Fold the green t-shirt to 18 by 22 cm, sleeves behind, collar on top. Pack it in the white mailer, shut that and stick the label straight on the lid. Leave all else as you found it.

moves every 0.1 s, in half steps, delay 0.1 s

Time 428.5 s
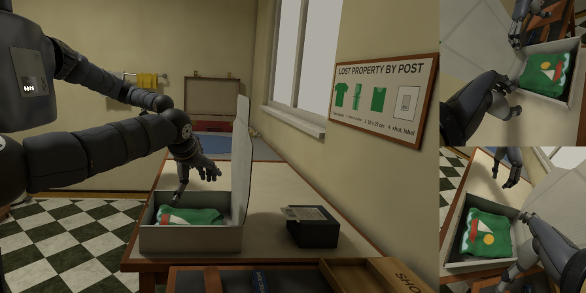C513 R487573425501600503536497593096t515464606i521630607m504630608r488631605l470624584e432531335 L474571482507600495421509561039t514480625i521426625m504426625r488426622l472424610e401520561

R514508543497474499500
R515512545498474501500
R515516545498472501500
R514518543497472499500
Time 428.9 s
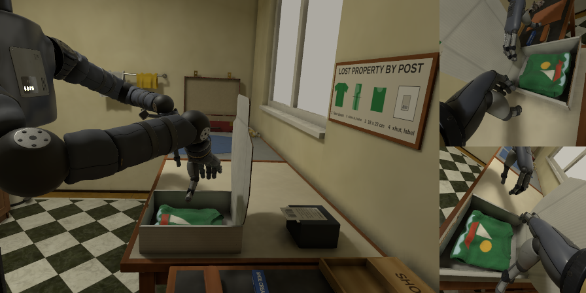C513 R490575434500600502516498599096t515464606i521630607m504630608r488631605l470624584e439531346 L474571482507600495421509561039t514480625i521426625m504426625r488426622l472424610e401520561

R512520539497476499500
R512522535499480498500
R512526528500484500500
R510526520500488500500
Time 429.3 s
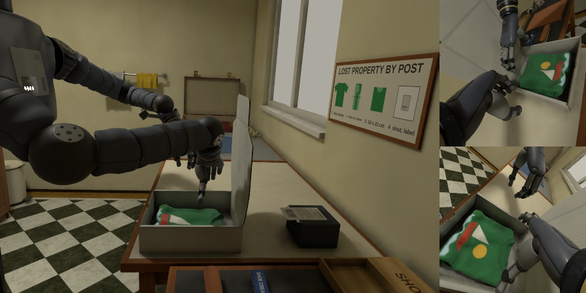C513 R493581443500600500497500600096t515464606i521630607m504630608r488631605l470624584e444532361 L474572482507600495421509561039t514480625i521426625m504426625r488426622l472424610e401520561

R508530514500492500500
R505536509
R503540505500498500500
R504542502
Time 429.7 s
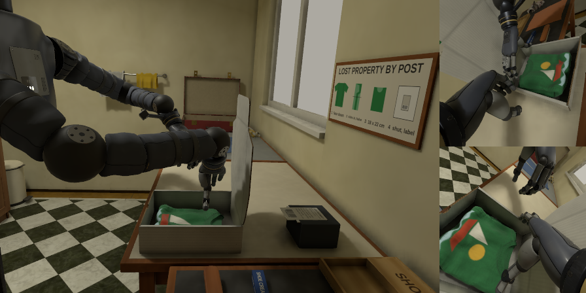C513 R494587445499600500493500600096t515464606i521630607m504630608r488631605l470624584e444533366 L474572482507600495421509561039t514480625i521426625m504426625r488426622l472424610e401520561

R502544503
R501544502e497508514
R501544502
R502542499
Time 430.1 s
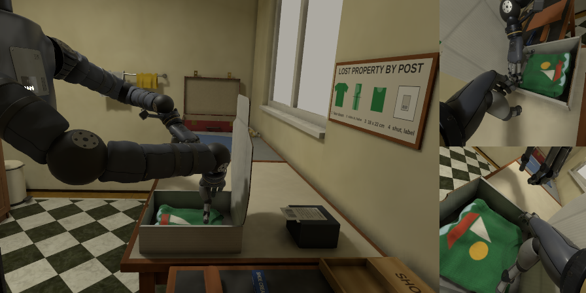C513 R495597446499600500493500600096t515464606i521630607m504630608r488631605l470624584e443536369 L474571482507600495421509561039t514480625i521426625m504426625r488426622l472424610e401520561

R499540498
R500534500
R498528501
R500520500
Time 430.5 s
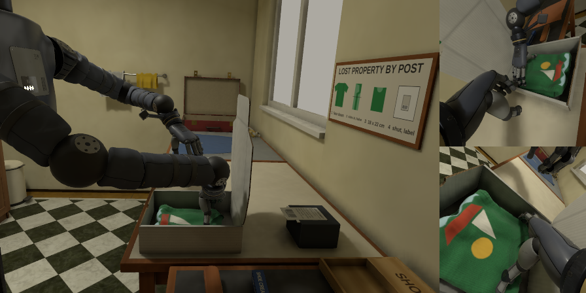C513 R495606446499600500493500600096t515464606i521630607m504630608r488631605l470624584e441539374 L474572482507600495421509561039t514480625i521426625m504426625r488426622l472424610e401520561

R500512500
hold
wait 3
R500502500
R500504500
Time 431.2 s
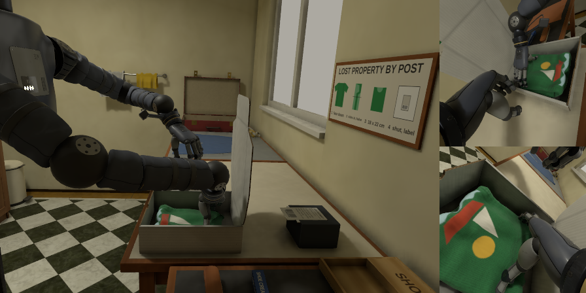C513 R495607446499600500493500600096t515464606i521630607m504630608r488631605l470624584e441539374 L474572482507600495421509561039t514480625i521426625m504426625r488426622l472424610e401520561

hold
R500502500
hold
R499502498
hold
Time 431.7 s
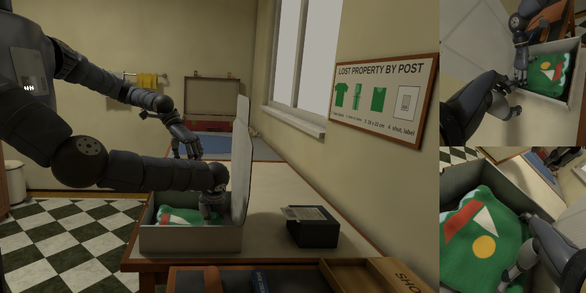C513 R495608446499600500493500600096t515464606i521630607m504630608r488631605l470624584e441539375 L474572482507600495421509561039t514480625i521426625m504426625r488426622l472424610e401520561

R500502500
R500504500
hold
hold
hold
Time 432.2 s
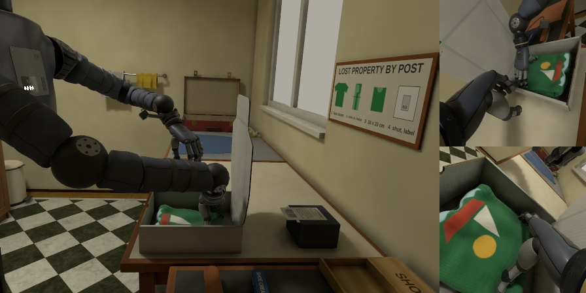C513 R495609446499600500493500600096t515463606i521630607m504631608r487631605l470624584e441540375 L474572482507600495421509561039t514480625i521426625m504426625r488426622l472424610e401520561

hold
Rt500500501
hold
hold
Rm501500499
hold
Rt501501500
hold
Rt501501499
Rm499500501
hold
hold
Rt500499500
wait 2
Rm500499500
hold
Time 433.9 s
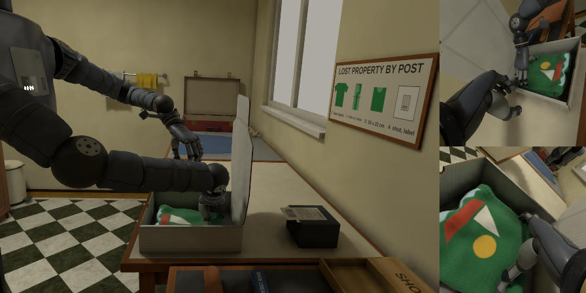C513 R495609446499600500493500600096t515463606i521630607m504630608r487631605l470624584e441540375 L474571482507600495421509561039t514480625i521426625m504426625r488426622l472424610e401520561

hold
Rm501500500
hold
hold
hold
hold
Rm499500500
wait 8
Rt499500500
hold
hold
Rt500500501
hold
hold
Rt500501500
hold
hold
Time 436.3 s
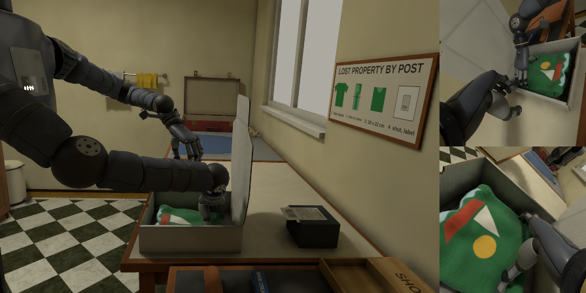C513 R495609446499600500493500600096t515464606i521630607m504630608r487631605l470624584e441540375 L474571482507600495421509561039t514480625i521426625m504426625r488426622l472424610e401520561

Rt501500500
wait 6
Rt500503503i500498502m500499501r500494505l501496504
R500502500t500512508i500493504m500496502
Rt500521512i499488506m500493503r500495504
Rt501523512i499487506m500492503r500497502l500501500
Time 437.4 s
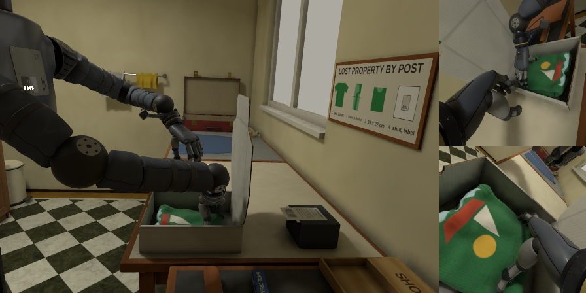C513 R495609446500600500493500600096t515471611i521624610m504627610r488626609l471618591e441539375 L474571482507600495421509561039t514480625i521426625m504426625r488426622l472424610e401520561

Rt501520510i500490505
R498504501t501517509i500493504m500497502l500501499
R498504501t501516507i500494503m500497502r500498501l500499501
R498506501t501516506i500494503m500497502r500497502l501498502
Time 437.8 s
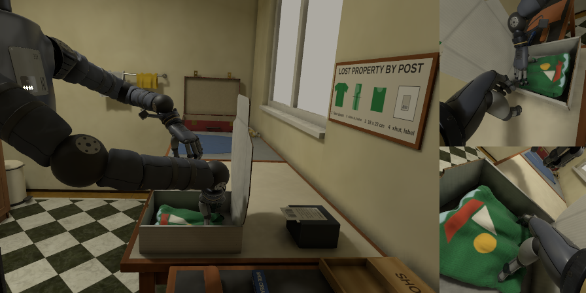C513 R495607446500600499493501600096t515482618i521616615m504621612r488624610l471620589e441539375 L474571482507600495421509561039t514480625i521426625m504426625r488426622l472424610e401520561

R497506499t501517506i500494503m500496503r500496503l501497503
R497504499t501517505i500493504m500496503r500496503l501496503
R498504501t501517504m500496503r500496503l500496503
R498504501t502517504i500493504m500496503r500496503l500497503
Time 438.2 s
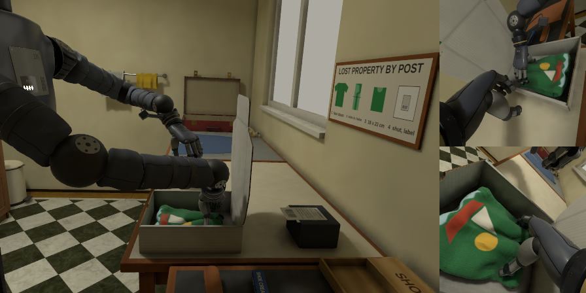C513 R495606445500600499493501600096t515492622i520610619m504616616r488619614l472615594e441539374 L474571482507600495421509561039t514480625i521426625m504426625r488426622l472424610e401520561

R498504501t501516503i500493503m500495503r500496503l500497503
R500504500t501515502i500493503m500495503r500496503l500497503
Rt501515502i500493503m500496503r500496502l500496503
R498504501t500515501i500493503m500495503r500496502l500496503
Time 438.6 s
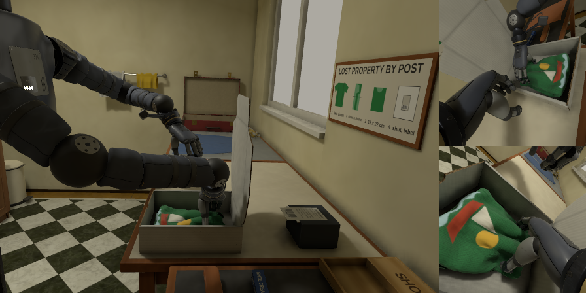C513 R495606445500600499493501600092t515501624i520604621m504610620r488614618l472612597e442539374 L474571482507600495421509561039t514480625i521426625m504426625r488426622l472424610e401520561

Rt500516501i500489505m500491505r500495503l500495504
Rt500512502m500491505r500490503l500492505
Rt500501502i500495503m500495503
Rt500504500i501490501m500489501r500486501l500490505
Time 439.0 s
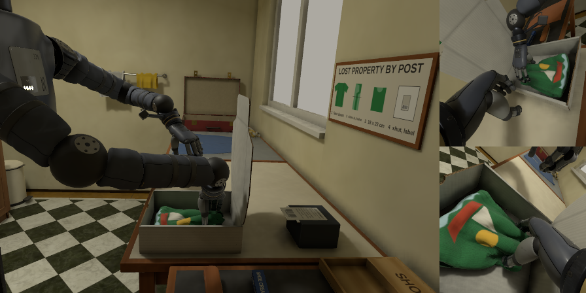C513 R495605446500600500493500600075t515510626i520598626m504603625r488605621l472602603e441539374 L474571482507600495421509561039t514480625i521426625m504426625r488426622l472424610e401520561

Rt500500499i501493500m500491500r500487500l500492504
Rt500497499i501496500m500494500
R501510497t500495499
Rt500495499i500499500r500498500l500499500
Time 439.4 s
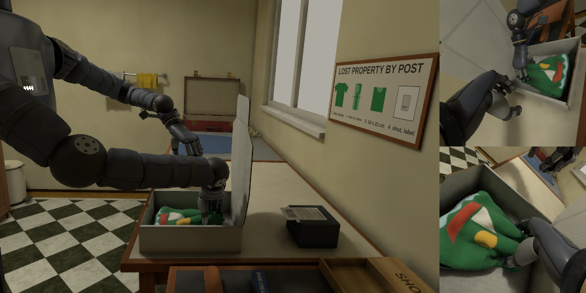C513 R495605446500600500493500600071t515508626i521593626m504595625r488591621l473592608e441539374 L474571482507600495421509561039t514480625i521426625m504426625r488426622l472424610e401520561

Rt500495499i500500499
Rr500498500l500499500
Ri500499500m500497500r500498500l500499501
Rr500498500l500498501
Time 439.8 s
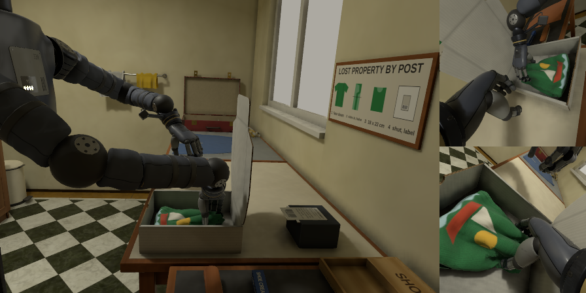C513 R495605446500600501493499600075t515504625i521593625m504595625r488590621l473591608e441539374 L474571482507600495421509561039t514480625i521426625m504426625r488426622l472424610e401520561

hold
hold
Rt500498500
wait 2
Rt500496500i500502500m500501501r499503501l500504499
R500510496t500489499i500509499m500508500r499513500l500510496
Rt500483497i500515497m500513499r500520499l500512494
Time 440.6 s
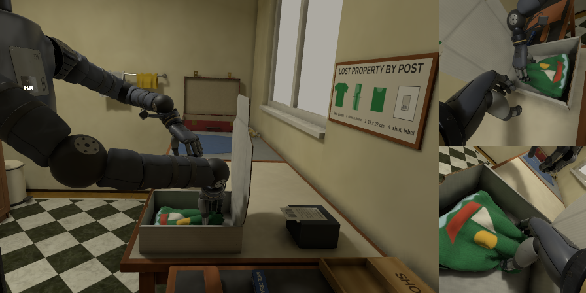C513 R495605446500600501493499600079t515501625i521594626m504596625r488591622l472592608e441539374 L474571482507600495421509561039t514480625i521426625m504426625r488426622l472424610e401520561

Rt501485496i500514496m500513498r500517498l499514492
Rt501490497i500511497m500511498r500510498
Rt500497499i500506498m500508499l499509495
Ri500503499m500505499l499506496
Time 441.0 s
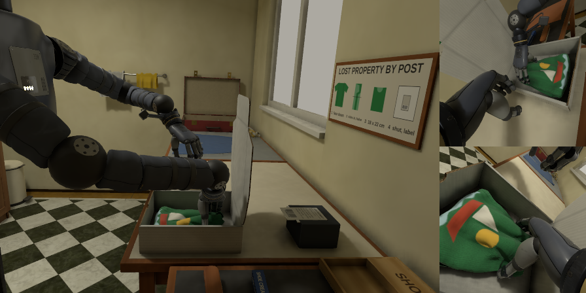C513 R495606445499600501493499600096t515484621i521612622m504611623r487610620l472604602e441539373 L474572482507600495421509561039t514480625i521426625m504426625r488426622l472424610e401520561

Rt500499499m500503498r500502499
R500502500t500498498i501505497m500503498l500504497
R502504499i501505497m500499500
Ri501505496l499504497
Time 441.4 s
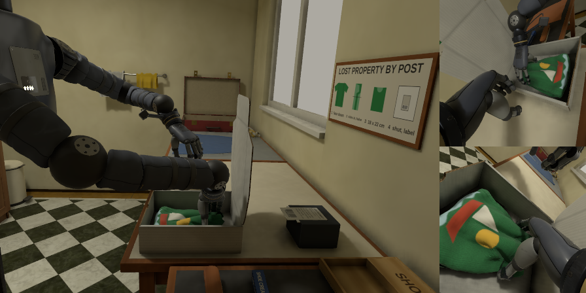C513 R495607445499600500493500600096t515483620i521612622m504615621r487612619l473608600e441539374 L474571482507600495421509561039t514480625i521426625m504426625r488426622l472424610e401520561

R500504500t500498499i500503495m500499500r500502498l499504497
R499506498t500497499i500506494m500500499r500503498
R499508498i500506493
Ri500502499m500500499l500503498
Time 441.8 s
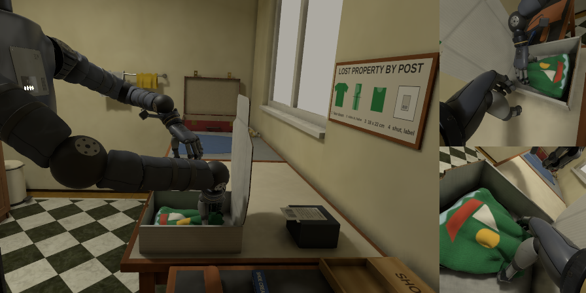C513 R495607445500600500493500600096t515480619i521616617m504615621r487615617l472610599e441539374 L474571482507600495421509561039t514480625i521426625m504426625r488426622l472424610e401520561

Rt500503501i500502499m500498500r500497502l500499500
R499504498t500511503i500497502m500496501
Rt500519505i500493503m500494502
R499504498t500522505i499490505m500492503
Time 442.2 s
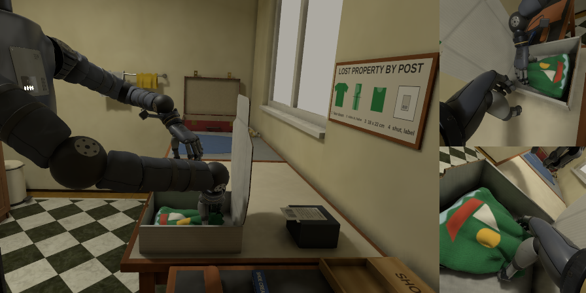C513 R495608446500600501493499600096t515488621i521615617m504614620r487613619l472609599e441540374 L474571482507600495421509561039t514480625i521426625m504426625r488426622l472424610e401520561

R501506497t500520503i499491503
Rt500511502i500496501m500496501r500500499l500501500
R500508500t500495499i500503499m500502499r500503498l500503498
Rt499483495i501508498m500506498r500505497l500504497
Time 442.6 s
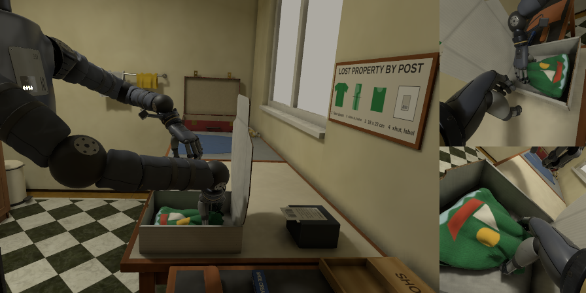C513 R495607445500600500493500600096t515496623i521609620m504610621r487613618l472610598e441539374 L474571482507600495421509561039t514480625i521426625m504426625r488426622l472424610e401520561

R499506498t498481494m500507498l500504497
Rt498483493i500504499m500506498
Rt500493497m500504499
Rt502499499m500501499
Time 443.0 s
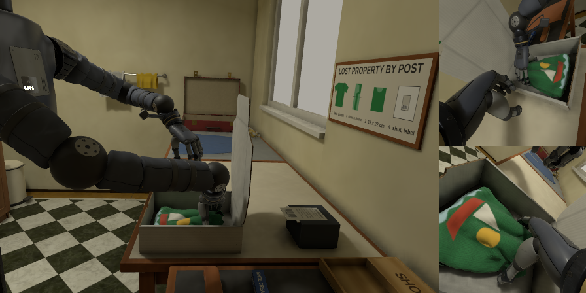C513 R495608445499600500493500600096t513476617i521616618m504617619r487617616l472614595e441540374 L474572482507600495421509561039t514480625i521426625m504426625r488426622l472424610e401520561

Rm500499500
hold
Rt500501500
hold
R500498500r500501499
R500490500t500499500
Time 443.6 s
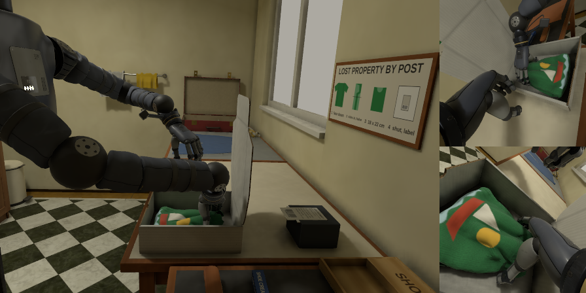C513 R495608445499600500493500600096t515478617i521616618m504617619r487617616l472614595e441539374 L474571482507600495421509561039t514480625i521426625m504426625r488426622l472424610e401520561

R500482500t500498499i500501499m500501499r500501499l500501499
R500472500499500498500
R500464500t500498499i500502499m500502499r500502499l500502498
R501458497
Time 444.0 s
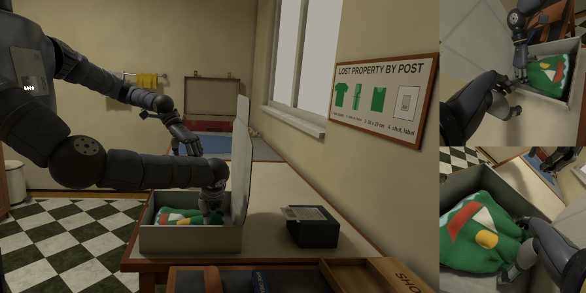C513 R495604445500600500493500600096t515476616i521617617m504618618r487618615l472614595e441539372 L474572482507600495421509561039t514480625i521426625m504426625r488426622l472424610e401520561

R499454498
R500452496
R498454489
R496454486
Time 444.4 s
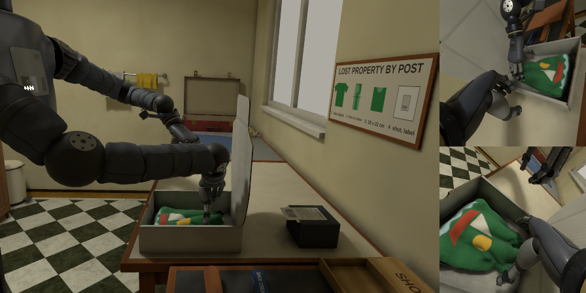C513 R495595445500600499493501600096t515475616i521619617m504619618r487620614l472614595e443536368 L474572482507600495421509561039t514480625i521426625m504426625r488426622l472424610e401520561

R497456483
R496462481
R496468481
R496476486
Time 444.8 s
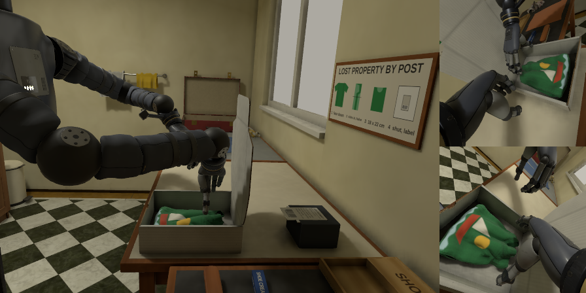C513 R494584441500600500493501600096t515475616i521619617m504619618r487620614l472614595e443533361 L474571482507600495421509561039t514480625i521426625m504426625r488426622l472424610e401520561

R498484492
R500492496
hold
R500500500
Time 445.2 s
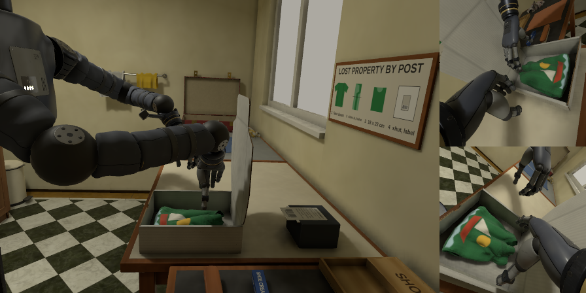C513 R494581439500600500493500600096t515475616i521619617m504619618r487620614l472614595e443532360 L474571482507600495421509561039t514480625i521426625m504426625r488426622l472424610e401520561

hold
Rt500501501i500498501m500499501r500498501l499500500
R502502503
R505506509t500504502i500495503m500495503r500495503l500498502
R507510515t500505502i500497501m500498500
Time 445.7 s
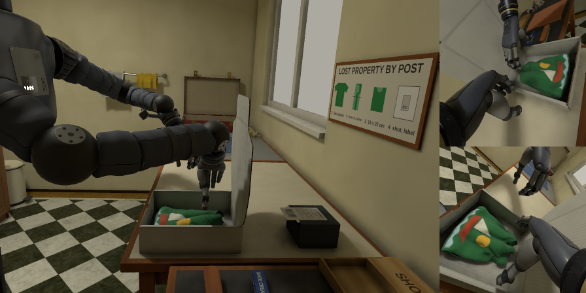C513 R494582440500600499493501600096t515477617i521616618m504617619r487617615l472612596e444532361 L474571482507600495421509561039t514480625i521426625m504426625r488426622l472424610e401520561

R509512518t501500500i500499501m500499501r500497502l500495503
R510514520502498499500t500503502i500496503m500496503r500496503
R511518519t500507505i500491506m500490506r500496503l500496503
R509520515t500507503i500497501m500498500r500495503
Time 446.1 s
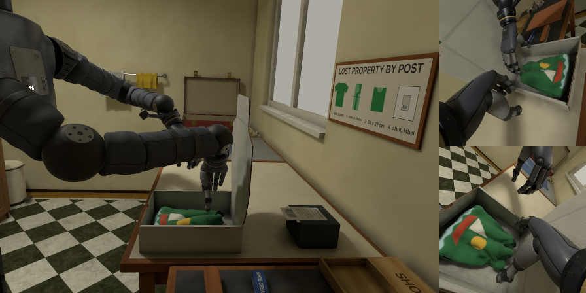C513 R496585443500600500492500600096t515480619i521613621m504614622r487613618l472608599e444532365 L474572482507600495421509561039t514480625i521426625m504426625r488426622l472424610e401520561

R507520512t500502501i500497501m500499501r500497501l500497502
R505522509t500506502i500496502m500496502r500494502l500495503e505498516
R505522509t500508503i500491503m500489503
R506524506t500507502i500497501m500498500r500496501
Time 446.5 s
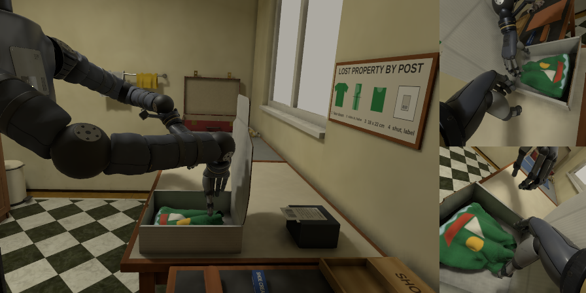C513 R498589446500600500492500600096t515487622i521607624m504608625r487607621l472604602e445533370 L474571482507600495421509561039t514480625i521426625m504426625r488426622l472424610e401520561

R504526502t500498499i500499500m500499500r500499500l500501500
R503524501t500499500i500497500m500496500r500495500l500500501
R501520502t500501501i500495501m500493501r500495500l500499501
R501514502t500502501i500495502m500498501l500496502
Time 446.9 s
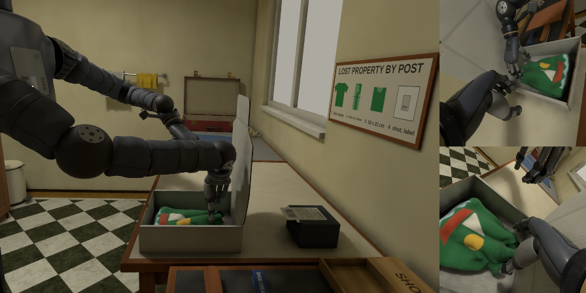C513 R499595447500600500492500600096t515489623i521601625m504602625r487602622l472602603e444534373 L474572482507600495421509561039t514480625i521426625m504426625r488426622l472424610e401520561

R501510502t500514503i500491501m500494500r500498500
R500504500t500504501i501500500m500500499l500501500
Rt500511502i500497500m500497500l500499501
Rt500497498i500504499m500501500l500499500
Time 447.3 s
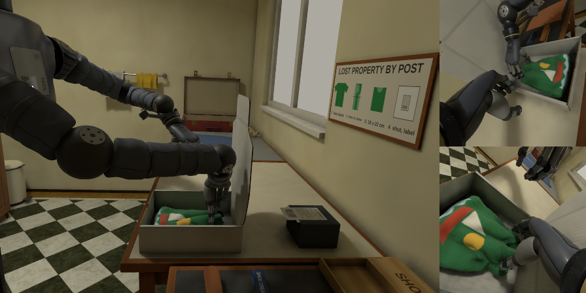C513 R499596447500600500492500600084t515498626i521596626m504598625r487599622l472601604e444535374 L474572482507600495421509561039t514480625i521426625m504426625r488426622l472424610e401520561

R500500500l500498501
Rm500501500
Rt500497500l500499501
R500500500i500501500l500499500
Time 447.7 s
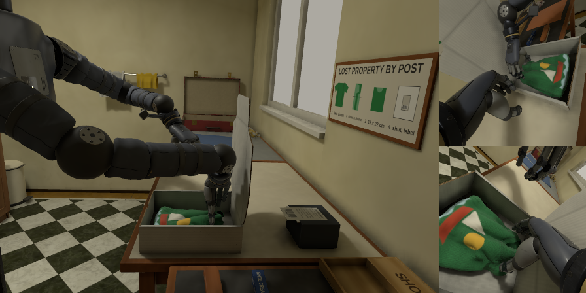C513 R499597447500600500492500600087t515496624i521598625m504598625r487599622l472599605e444535374 L474572482507600495421509561039t514480625i521426625m504426625r488426622l472424610e401520561

R500504500
R500508500l500501500
R500508500
R500508500
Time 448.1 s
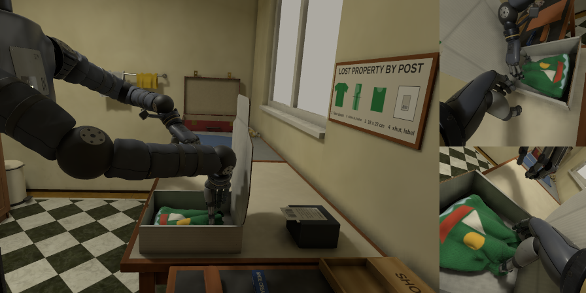C513 R499598447500600500492500600088t515495625i521599625m504598625r487599622l472598606e444535375 L474572482507600495421509561039t514480625i521426625m504426625r488426622l472424610e401520561

R499510498
R499510498498502501500
R500508500
R500508500
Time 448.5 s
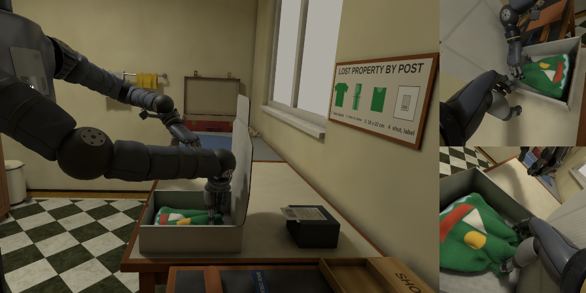C513 R499600447500600500493500600088t515495625i521599625m504598625r487599622l472599605e444536375 L474571482507600495421509561039t514480625i521426625m504426625r488426622l472424610e401520561

R500508500
R500508500
R500508500
R498508501
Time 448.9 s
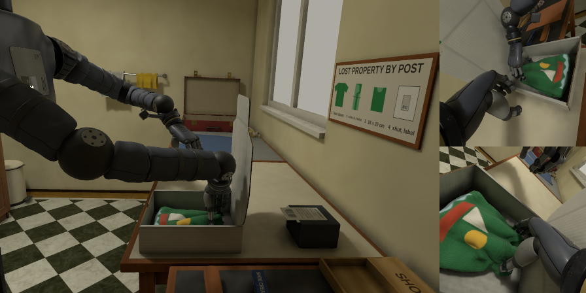C513 R499602447500600499493501600088t515495625i521599625m504598625r487599622l472599605e443536376 L474572482507600495421509561039t514480625i521426625m504426625r488426622l472424610e401520561

R498508501
R500510500
R500510500
R500508500
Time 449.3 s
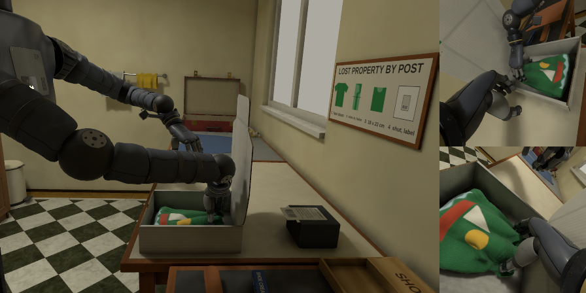C513 R499604447500600499493501600088t515495625i521599625m504598625r487599622l472599605e443537377 L474571482507600495421509561039t514480625i521426625m504426625r488426622l472424610e401520561

R500508500498500501500
R500508500
R500510500
R500510500
